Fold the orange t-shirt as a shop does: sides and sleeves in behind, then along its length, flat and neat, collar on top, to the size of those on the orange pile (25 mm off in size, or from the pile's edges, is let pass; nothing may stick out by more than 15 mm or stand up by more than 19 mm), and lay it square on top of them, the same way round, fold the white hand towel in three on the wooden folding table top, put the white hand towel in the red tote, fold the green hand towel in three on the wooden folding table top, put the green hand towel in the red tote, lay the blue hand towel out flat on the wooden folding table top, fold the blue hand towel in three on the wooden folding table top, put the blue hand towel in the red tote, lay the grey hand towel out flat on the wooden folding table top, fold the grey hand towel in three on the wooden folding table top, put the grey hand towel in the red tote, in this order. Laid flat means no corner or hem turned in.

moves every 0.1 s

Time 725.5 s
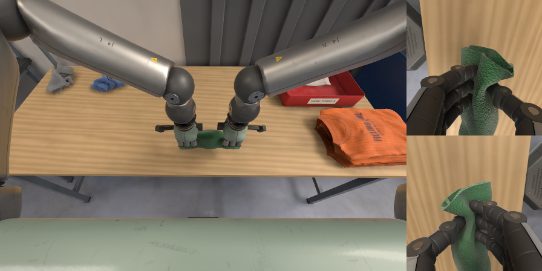C558 R526637331500597522499522403011t500479646i523503647m500507648r477504646e585523314 L486637332501598522501478598013t500524646i523497646m500494647r477496647e427523317 E500557

R500533487505500500500 L499532487505500500500e515521508
R500531490505500500500 L500530490505500500500
R500527494504500500500e496529507 L500527494504500500500
R500522497e504529504 L500522496
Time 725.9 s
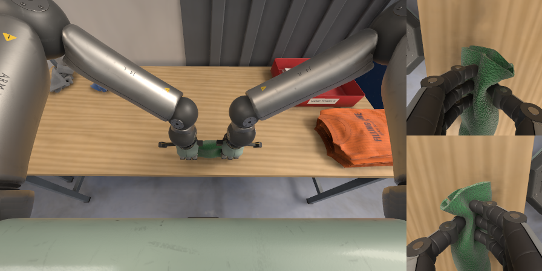C558 R526651327500596529499529404011t500479646i523503647m500507648r477504646e581534318 L487651328500596528501472596013t500524646i523497646m500494647r477496646e433532321 E500557

R500512499501500500500e503519502 L499512498501500500500
R500503499e501509501
L500499499
hold
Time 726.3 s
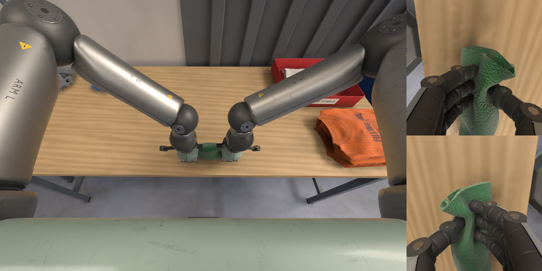C558 R526655327500596529499529404011t500479646i523503647m500507648r477504646e583540318 L486655328500596529501471596013t500525646i523497646m500494647r477496646e434535321 E500557

hold
hold
hold
L501499499
hold
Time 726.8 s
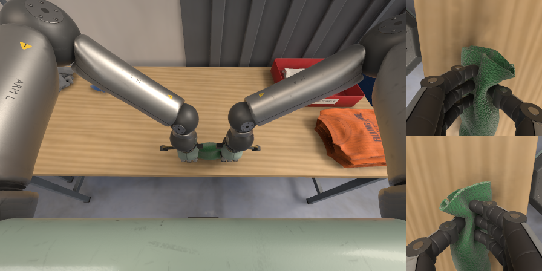C558 R526655327500596529499529404011t500479646i523503647m500507648r477504646e583540318 L487655328500596529501471596013t500525646i523497646m500494647r477496646e434535321 E500557

L500499499
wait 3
R500501501501500500500 L500500501501500500500
R500502504 L500502504502500500500
R500504507502500500500 L500504507502500500500e498509501
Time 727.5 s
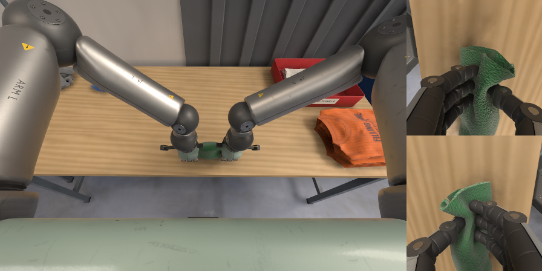C558 R526656329500595530499530405011t500479646i523502647m500507648r477504646e583540318 L487655329500595530502470595013t500525646i523497646m500494647r477496646e434536321 E500557

R500505509 L500505510502500500500e494512501
R500505510502500500500 L499505510502500500500e493514501
R500505510503500499500e503511500 L499505510503500500500e493511500
R500505510e505515500 L499505510503500500500e496509500
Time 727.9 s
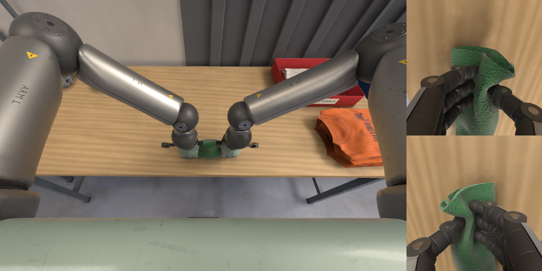C558 R526658333501594533499533406010t500480646i523502647m500507648r477504646e583543318 L487658334500594533501467594013t500525646i523497646m500494647r477496646e432540322 E500557

R500505509502500500500e505512499 L500505509503500500500
R501505510e504509500 L500505510
R500505509502500500500 L500506509
R499505508500500500500 L500505508500500499500
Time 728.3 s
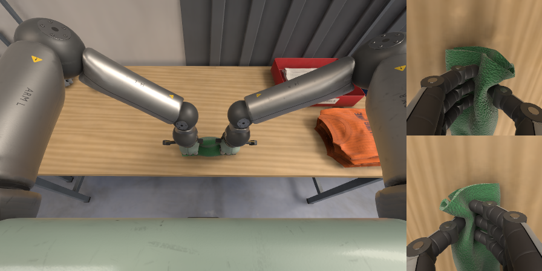C558 R526660338501594535499535406010t500480646i523502647m500507648r477504646e584547318 L487660339500594535502465594013t500525646i523497646m500494647r477496646e431543322 E500557

R499504506498500500500 L500504506498500499500
R500504502494500500500 L499504502495500500500
R500504498491500500500 L500503498492500500500
R500503498491500501500 L501503497490500500500
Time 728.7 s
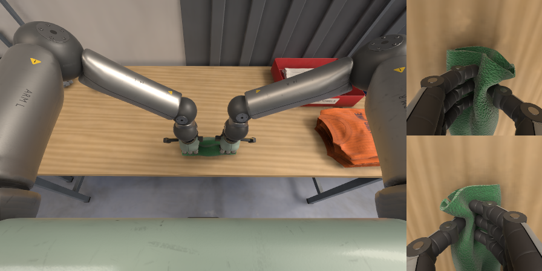C558 R526662339501597525499525403010t500480645i523502647m500508648r477504646e585548318 L487662339500597526501474597013t500524646i523497646m500494647r477496646e430544322 E500557

R500503498491500500500 L500503498490500500500
R500502498490500500500 L500502499490500500500e496509500
R499501500490500500500 L500501501490500500500e495513500
R500501501490500500500 L499502501490500500500
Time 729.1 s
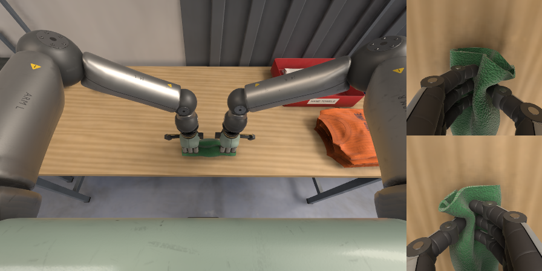C558 R526664339500599511499511401010t500480645i523503647m500508648r477504647e585549318 L487664339500599511501489599013t500524645i523497646m500493648r477496647e428548322 E500557

R500502501490500500500 L499502501491500500500
R500502500492500500500 L500501500493500500500
R500501500495500500500 L500500500495500500500
R500500499497500500500 L500500500497500500500
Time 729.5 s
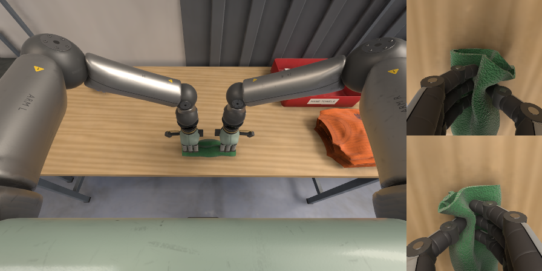C558 R526664339500600501499501400010t500481645i523503647m500508648r477505647e583549318 L487664340500600501501499600013t500523645i523497646m500493648r477496647e429549322 E500557

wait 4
R500501499
L499501498
hold
hold
hold
L500501499
hold
hold
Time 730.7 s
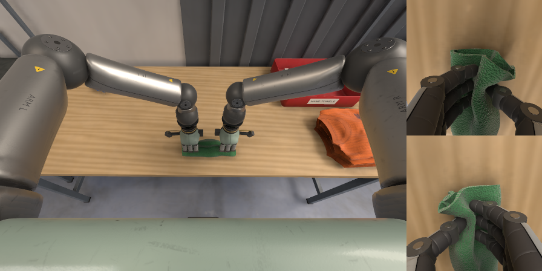C558 R526664339500600500499500400010t500481645i523503647m500508648r477505647e583549319 L487664340500600501501499600013t500523645i523497646m500493648r477496647e429549322 E500557

hold
Rt500511496i500497498m500493497r500497498 Lt500488496i500502499m500506497r500502498
Rt500496500i500515501m500511500r500515501 Lt500502499i500485502m500488500r500485501
Rt500479501i500531501m500524500r500528501 Lt500518500i500467501m500473500r500468501
Rt500473500i500535500m500528499r500531500 L500500499t500523500i500464500m500468499r500464500
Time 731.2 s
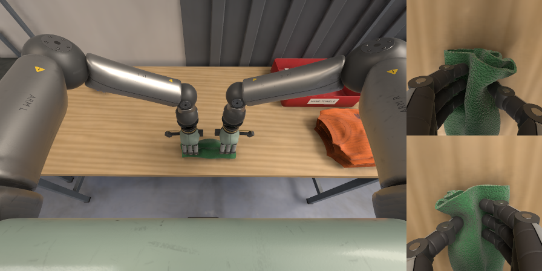C558 R526665339500600500499500400034t500472646i523522648m500523648r477522648e583549318 L487665340500600501501499600037t500531645i523477648m500476648r477476648e429549322 E500557

Rt500472499i500530498m500526498r500527499 Lt500524500i500473499m500474499
Rt500483498i500526496m500526496r500527497 Lt500514499i500484498m500484498r500485498
Rt500493499i500520496m500520496r500522496 Lt500505500i500493499r500494499
Rt500499500i500511498m500512498r500516497
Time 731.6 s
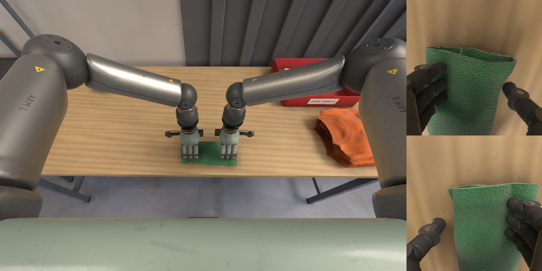C558 R526665339500600500499500400082t500452644i523552644m500552645r477552645e583549318 L487665340500600501501499600074t500547645i523456647m500455646r477456647e429549322 E500557

Rt500501501i500498502m500498501 L500500500t500499500m500499500
R500500500i500493502m500493502r500502500
Rt500501500i500492502m500492502r500498501 L499501499
R500500500r500496502 L499501499
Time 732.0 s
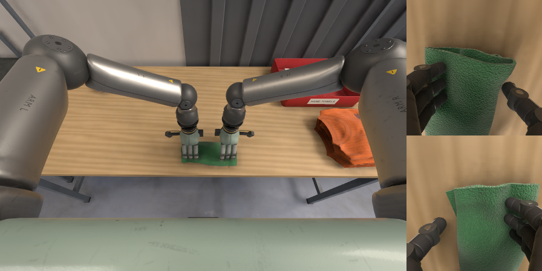C558 R526665339500600500499500400077t500453645i523548646m500547646r477555644e583550318 L487665340500600501501499600074t500547645i523456647m500455647r477456647e429549322 E500557

Ri500496501r500494502 L500501500
R500501500r500494502 L500501500
Rr500493501
Ri500498500r500494501
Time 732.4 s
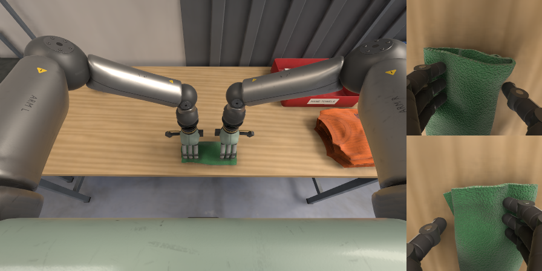C558 R527665339500600500499500400074t500453645i523545647m500545647r477549646e583550319 L487666340500600501501499600074t500547645i523456647m500455647r477455647e429550322 E500557

Rr500494501 L500501500
R500500500r500495500
Rr500495500
R500501500
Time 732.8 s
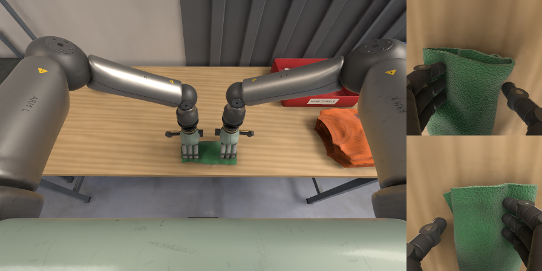C558 R527665340500600500499500400074t500453645i523545647m500545647r477545647e583550319 L487666340500600501501499600074t500547645i523455647m500455647r477455647e429550322 E500557

L500500500
Ri500498499
R499500500 L500501500i500499500
Rm500501499r500498500
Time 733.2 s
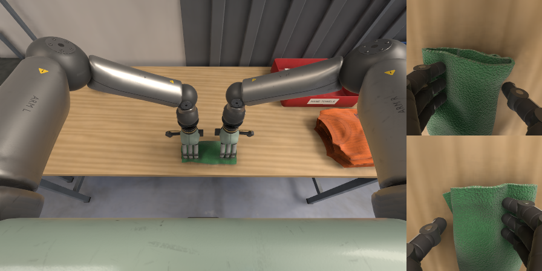C558 R526665340500600500499500400073t500453645i523544646m500544647r477544647e582550319 L487666341500600501501499600074t500547645i523455647m500455647r477455647e429550322 E500557

R500501500i500499500 L499500500m500501500
L499500500500500500500
Rr500499500
Ri500500501
Rm500502501 L500501500
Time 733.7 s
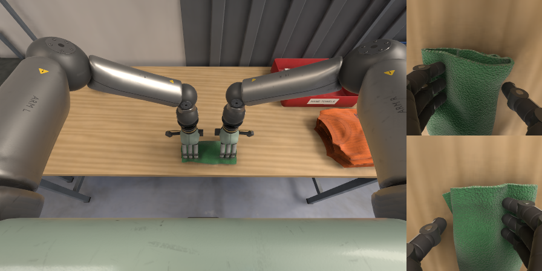C558 R526666340500600500499500400074t500453645i523544646m500544646r477544647e582550319 L487666341500600500501500600074t500546645i523455646m500455647r477455647e429550322 E500557

hold
Rr500499500 Li500501500
hold
R500501499
Rr500499500
Rm500501500
hold
Ri500500499 Lm500502500
R501497500 L499496500i500501501
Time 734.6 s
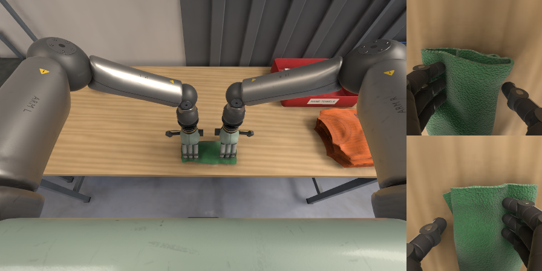C558 R526666340500600500499500400074t500453645i523545646m500545647r477545646e582550319 L487666341500600500501500600074t500546645i523455646m500455647r477455647e430551322 E500557

R502492500i500501500 L498490500
R503486501r500500501 L497485501r500501499
R504482502m500499500 L496481502m500499500r500501500
R506479504m500499500r500501500 L494478503i500500499m500499500
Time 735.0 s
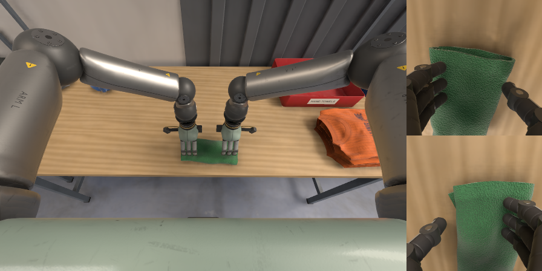C558 R528660341500600500499500400075t500453645i523546647m500545647r477545647e584547318 L485659342500600500501500600073t500546645i523455647m500456647r477456646e427547321 E500557

R507478505 L493478504r500499500
R507478505 L493478506
R508480506 L492479506
R507482506 L492481505
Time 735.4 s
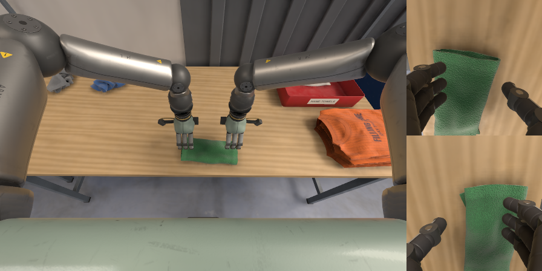C558 R531651344500600500499500400074t500453645i523546647m500545647r477545647e588541316 L482650345500600500501500600073t500547645i523455646m500456647r477455646e423541320 E500557

R506484505 L494484505
R504488502 L496489503
R502494500 L497495501
L499498499
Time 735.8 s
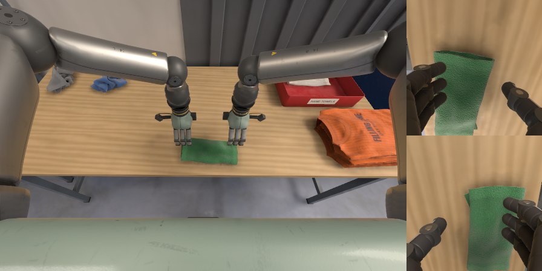C558 R533647345500600500499500400074t500453645i523546647m500545647r477545647e590538315 L480647346500600500501500600073t500547645i523455646m500456647r477455646e421538320 E500557

hold
hold
R498505498t500504500i500496500m500497500r500497500 L502505500t500497500i500504500m500504500r500504500
R496510496t500507500i500493500m500493500r500493500 L504511500t500493500i500507500m500507500r500507500
R495514495t500510500i500490500m500490500r500490500 L506515500t500490500i500510500m500510500r500510500
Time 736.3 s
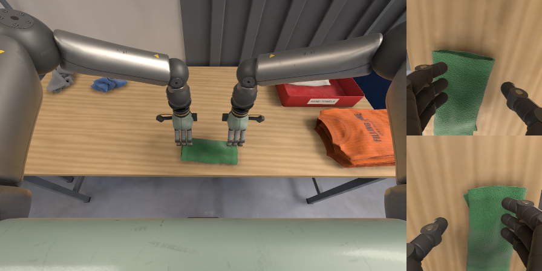C558 R532649345500600500499500400069t500456645i523542647m500542647r477543647e589540316 L481649346500600500501500600068t500544645i523459646m500459647r477458646e423539320 E500557

R494516495t500511500i500489500m500489500r500489500 L507516501500500501500t500488500i500511500m500511500r500511500
R494518495t500512500i500489500m500489500r500489500 L508518501t500488500i500512500m500511500r500512500
R494519495t500512500i500488500m500488500r500488500 L507519500t500488500i500512500m500512500r500512500
R494519495t500501500i500499500m500499500r500499500e491510504 L506519500t500498500i500501500m500501500r500501500
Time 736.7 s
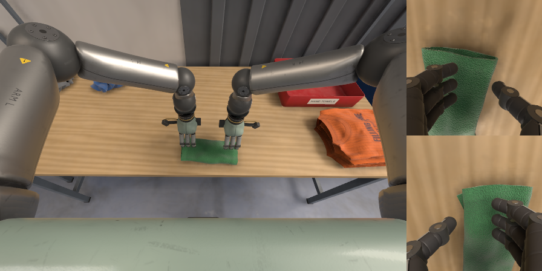C558 R530657343500600500499500400043t500468645i523529647m500529647r477529647e586545317 L485657347499600500501500600042t500531645i523472646m500472647r477471646e428545321 E500557

R495518496t500506499i500497499m500497499r500497499 L505518500t500494499i500503500m500503500r500503500
R496515497500501500500t500502500i500498500m500497500r500497500 L504515500t500498500i500502500m500502500r500502500
R496512497t500505500i500495500m500495500r500495500 L503512499t500495500i500504500m500505500r500505500
R498507498t500504500r500496500 L502507499t500497500i500501500m500502500r500501500
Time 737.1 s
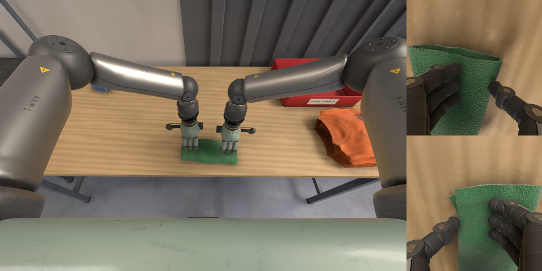C558 R528664342500600500498500400036t500472645i523526646m500525647r477526647e583549318 L487664347499600500501500600035t500527645i523475646m500475647r477475646e431550322 E500557

Rt500505499 Lt500492498i500504499m500504499r500504499
Rt500510498i500496499m500495499r500495499 Lt500499500i500499500m500501500r500499500
Rt500512496i500494498m500494498r500494498 Lt500496499i500502500m500503500r500502500
Rt500509498i500495499m500495499r500495499 Lt500493498i500504499m500505499r500504499
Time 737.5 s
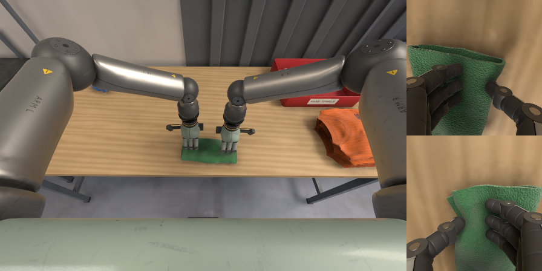C558 R528665342500600500498500400022t500481643i523521646m500521646r477521646e583550318 L487665347499600500501500600029t500523644i523477646m500477646r477476646e431551322 E500557

Rt500503500 Lr500505499
Rt500499502i500499501 Lt500496499i500503500
Rt500497502i500500501m500500501r500500501 Lt500500501i500501501m500501500r500501501
Lt500502502i500500501
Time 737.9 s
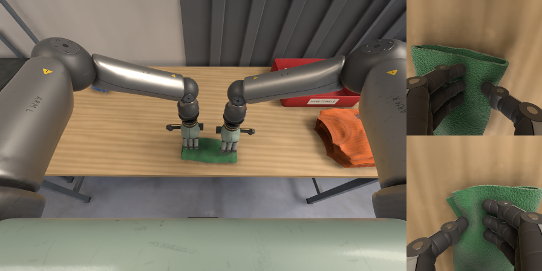C558 R528665342500600500498500400019t500482644i523519646m500519646r477519646e583550318 L487665347499600500501500600020t500519644i523480646m500481646r477480646e431551322 E500557

R500500499 L500500499
R500501499r500499500
Rt500499500 L500501499
Lt500501500
hold
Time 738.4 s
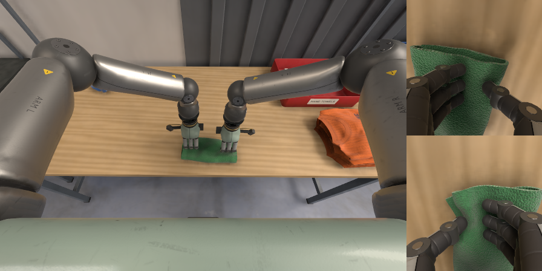C558 R528665342500600500498500400020t500481644i523519646m500518646r477518646e583550318 L487665347499600500501500600022t500520644i523480646m500481646r477480646e431551322 E500557

R500500499t500499500
R500501499
hold
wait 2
Rt500503500i500498500m500498500r500498500 L500501499t500497499i500502500m500502500r500502500
